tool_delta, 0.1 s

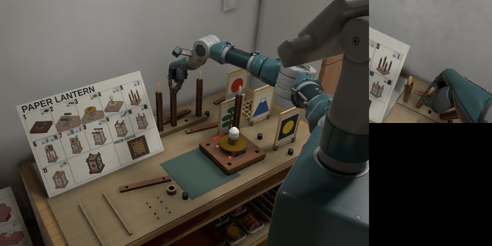R -39 684 1181, -23 96 -15, -54 0 84, 6, tips 15 31 124, 16 59 126, 7 44 73, -10 40 66, -21 39 59. Base. Camera 881, 0 58 82, 100 0 0

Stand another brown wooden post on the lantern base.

R501500497500500500494t501511497i502490496m500500498r500500498l501500498
